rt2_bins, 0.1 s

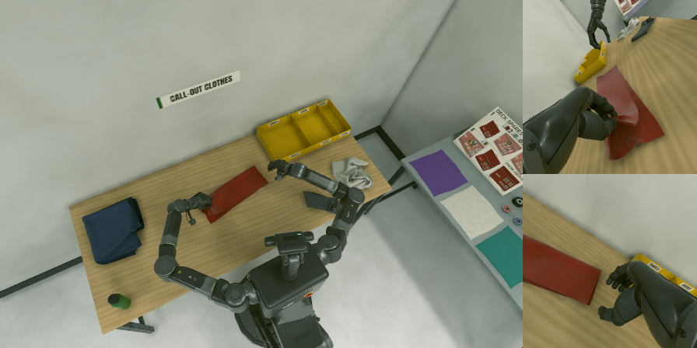R 551 -240 137, 8 22 -97, 99 9 10, 44, tips 14 18 124, 21 77 125, 4 77 125, -13 77 122, -27 79 109. L 559 155 80, 4 -23 -97, -17 96 -23, 0, tips 18 -44 122, 23 -58 126, 4 -56 125, -13 -51 122, -28 -53 109. Base. Camera -142 262 1736, 40 -24 -88, -46 -89 4

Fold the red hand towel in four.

0 128 128 128 128 128 128 137 128 128 128 128 128 128 128 128 128 128 128 128 128 128 128 128 125 136 133 130 128 255 128 128 128 128 128 128 128 128 128 128 128 128 128 128 128 128 128 128
